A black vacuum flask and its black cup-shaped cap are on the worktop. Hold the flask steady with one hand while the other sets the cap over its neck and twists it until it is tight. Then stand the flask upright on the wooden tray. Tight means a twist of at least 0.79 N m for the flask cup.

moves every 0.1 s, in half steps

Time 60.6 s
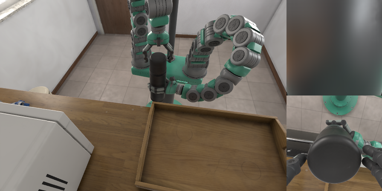C551 R507622398500600501599500511095t500443646i512555647m488555647e491552458 L499666402409500542542500591053t500538644i512468645m488468645e600616383

R500500500500384498500
R500500502500384500500
R500500500500384500500
R500500500500384498500
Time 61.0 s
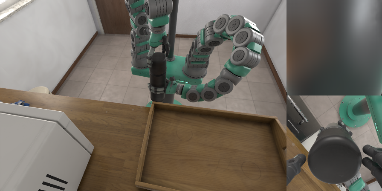C551 R506622398500600501559499581095t500443646i512555647m488555647e486552456 L499666402409500542542500591053t500538644i512468645m488468645e600616383

R502500500498388498500t500503500i500497500m500497500
R502500500498414500500t500505500i500495500m500495500
R500500500500444500500m500495500
R500500500500472500500t500504500i500495500m500495500
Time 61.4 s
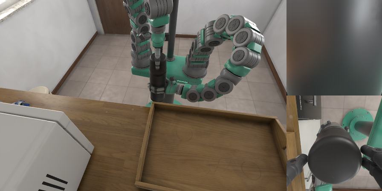C551 R507622398500600501511499599088t500447646i512552647m488552646e483553455 L499666402409500542542500591053t500538644i512468645m488468645e600616383

Ri500495500m500495500
Rt500502500i500495500m500495500
Rt500502500i500499500m500495500
R500500500500504500500t500499500m500499500
R500500500500524500500t500513500i500490500m500490500
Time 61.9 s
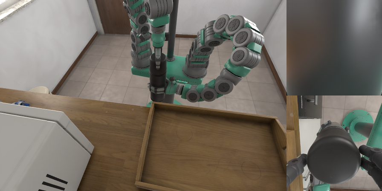C551 R507622398500600501508499600083t500448646i512549647m488548646e483553455 L499666402409500542542500591053t500538644i512468645m488468645e599616382

R500500500500548500500t500527497i500479498m500479498
R500502498500578500500t500538493i500470496m500471496 Li500522496m500523495
R500502500500600500500t500536493m500471496
R500500500500614502500t500538492i500469495m500468495
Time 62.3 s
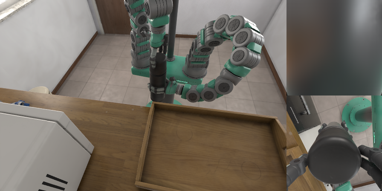C551 R507622398500600500555500583078t500451645i512547646m488547646e485552457 L499666402409500542542500591053t500538644i512468645m488468645e599616382

R500500500502616502500
R500502500502616500500
R498502500500616500500
R500500500500616500500
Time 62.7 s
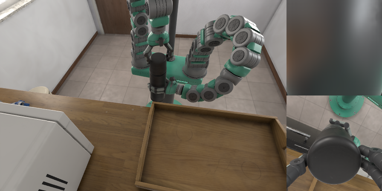C551 R507622398500600501597500526078t500452645i512547646m488547646e490552458 L499666402409500542542500591053t500538644i512468645m488468645e599616382

R500500500500616500500
R500500500500616500500
R500500502500616500500
R500500500500616500500
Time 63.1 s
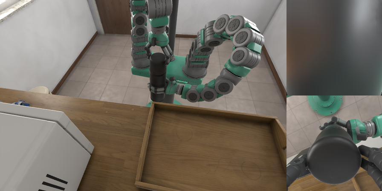C551 R507622398500600500578500437078t500452645i512547646m488547646e495552459 L499666402409500542542500591053t500538644i512468645m488468645e599616383

R500500500500616500500
R500502500502614500500 L500498500498500498500
R500500500500614500500
R500500500500616500500
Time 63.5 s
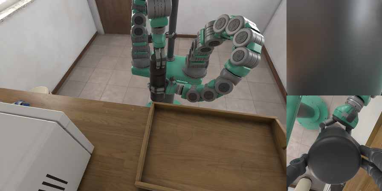C551 R507623398500600501507501400078t500452645i512547646m488547646e500553460 L499666402409500542542500591053t500538644i512468645m488468645e599616382

R500500500500616502500
R500500500502616500500
R500500500500616500500
R500500500500616500500
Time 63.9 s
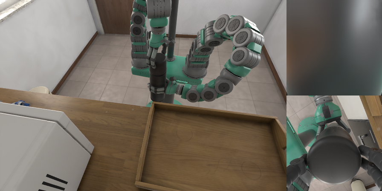C551 R507623398500600500431500428078t500452645i512547646m488547646e504555460 L499666402409500542542500591053t500538644i512468645m488468645e599616382

R500500500502616500500
R500500500502616500500
R500500500500612500500
R500502500500592500500
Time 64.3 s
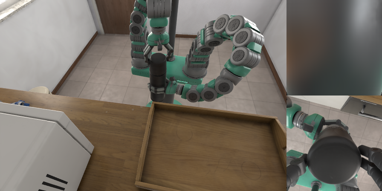C551 R507623398499600500400499502078t500452645i512547646m488547646e508557460 L499666402409500542542500591053t500538644i512468645m488468645e599615383

R500500500500568498500
R500500500502536498500
hold
R500500498500502500500
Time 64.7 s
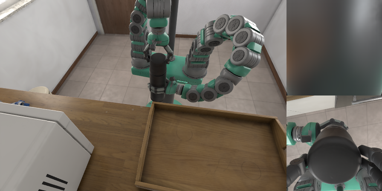C551 R507623398500600501405499532078t500452645i512547646m488547646e509558459 L499666402409500542542500591053t500538644i512468645m488468645e599616383

hold
R500500500
R500500500500506498500
R500500500500536498500
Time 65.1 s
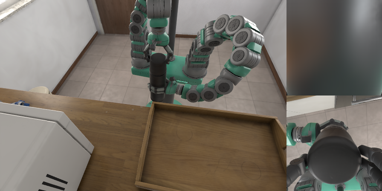C551 R507623398500600501406499534078t500452645i512547646m488547646e509558459 L499666402409500542542500591053t500538644i512468645m488468645e599616382

R500500500500564500500
R500500500500552500500
hold
hold
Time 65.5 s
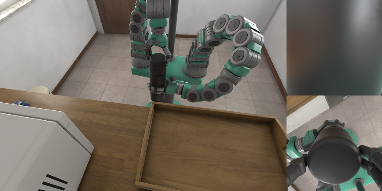C551 R507623398500600501421499562078t500452645i512547646m488547646e510559459 L499666402409500542542500591053t500538644i512468645m488468645e599616382

hold
R500500500498536500500
R500500500498568500500
R500500500500556500500
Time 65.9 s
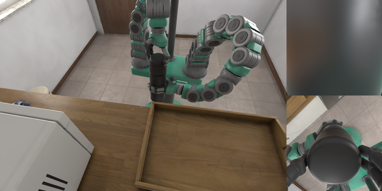C551 R506623398500600501438499578078t500452645i512547646m488547646e511559460 L499666402409500542542500591053t500538644i512468645m488468645e599616382

hold
hold
hold
R500500500500536500500
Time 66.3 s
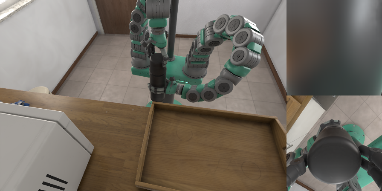C551 R507623398500600501446499584078t500452645i512547646m488547646e511559459 L499666402409500542542500591053t500538644i512468645m488468645e599616382

R500500500500568500500
R500500500500554500500
R500500500500522500500
hold
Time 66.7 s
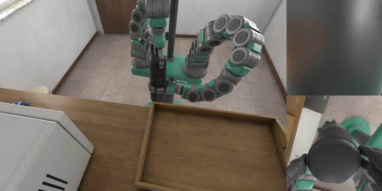C551 R507623398500600501476499597078t500452645i512547646m488547646e512560459 L499666402409500542542500591053t500538644i512468645m488468645e599616382

hold
R500500500500518500500
R500500500500534502500
R500500500500528502500
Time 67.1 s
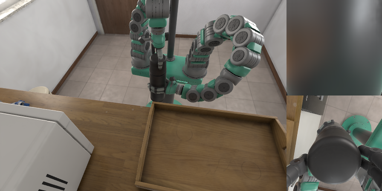C551 R506623398500600501488499599078t500452645i512547646m488547646e513561459 L499666402409500542542500591053t500538644i512468645m488468645e599616382

R502500500500512500500
hold
hold
Rt500529496i500476498m500476498
R500500500500502500500t500510500i500492500m500492500
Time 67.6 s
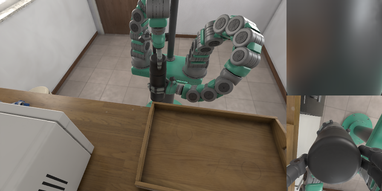C551 R507623398500600501493499600078t500452645i512547646m488547646e513561459 L499666402409500542542500591053t500538644i512468645m488468645e599616382

Rt500499500i500501500m500501500
R500500500500496500500t500499500i500501500m500501500
R500500500500466500500t500498500i500502500m500502500
R500500500500432500500t500498500i500502500m500502500
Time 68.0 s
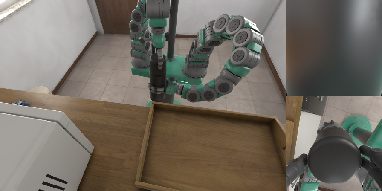C551 R507623398500600501486499599083t500449645i512549647m488549646e513561459 L499666402409500542542500591053t500538644i512468645m488468645e599616382

R500500500500406498500t500495500i500505500m500505500
R500500500500392498500t500494500i500507500m500507500
R500498500500386500500i500505500m500505500
R500500500498384500500
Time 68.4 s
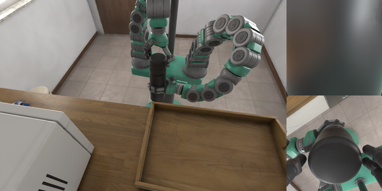C551 R507623398500600501417499556095t500443645i512555647m488555646e510559459 L499666402409500542542500591053t500538644i512468645m488468645e599616383

R500500498500384498500
R500500500500386498500t500507500i500497500m500497500
R500502500500396500500t500508500i500495500m500495500
R500500502500412500500t500506500m500495500
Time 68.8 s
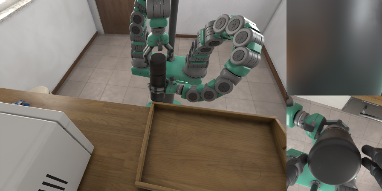C551 R507623398500600501402500482086t500449645i512552647m488553646e507556460 L499666402409500542542500591053t500538644i512468645m488468645e600616383

R500500500500446500500i500495500m500495500
Ri500495500m500495500
R500500500500496500500t500496500i500495500m500495500
Ri500495500m500499500
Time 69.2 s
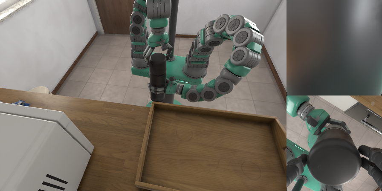C551 R507623398500600501406501466083t500448645i512547647m488548646e506556460 L499666402409500542542500591053t500538644i512468645m488468645e599616383

Ri500495500
R500498502500506500500i500499500
R500500502500538500500t500516500i500490500m500489500
R500502500500566500500t500530497i500480498m500478498
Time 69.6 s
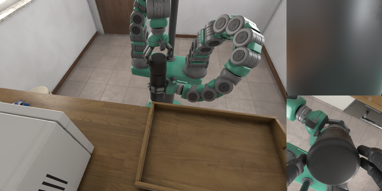C551 R507623398500600501402501482080t500449646i512546647m488547646e506556460 L499666402409500542542501591053t500538644i512468645m488468645e600616383

R500502500500552500500t500540493i500471496m500470496
R500500500500522502500t500537493i500471495
Rt500538492i500469494m500469495
R500500500500500500500
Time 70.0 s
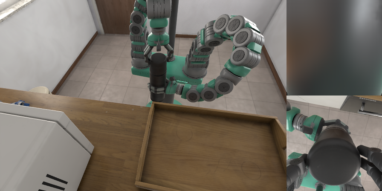C551 R507623398500600501400500499077t500451645i512545647m488546646e508557460 L499666402409500542542501591053t500538644i512468645m488468645e600616383

R498500500500506500500
R500500500500536500500
R500500500500564500500
R500500500500552500500
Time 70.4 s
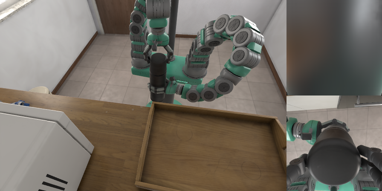C551 R507623398500600501404500527077t500451645i512545647m488546646e508557460 L499666402409500542542501591053t500538644i512468645m488468645e600616383

hold
hold
hold
R500500500500536502500
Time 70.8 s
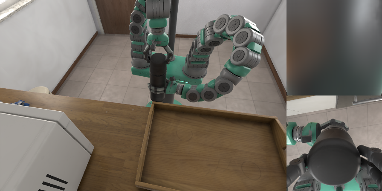C551 R507623398500600501405500533077t500451645i512545647m488546646e509558460 L499666402409500542542500591053t500538644i512468645m488468645e600616383

R500500500500568502500
R500500500500556500500
R500500500500522500500
hold
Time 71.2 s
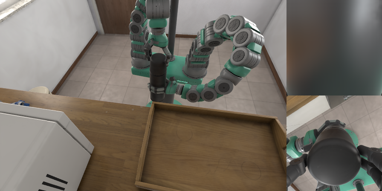C551 R507624398500600501420500561077t500451645i512545647m488546646e510559460 L499666402409500542542500591053t500538644i512468645m488468645e600616382

hold
R500500500500536500500
R500500500500568502500
R500500500500554502500
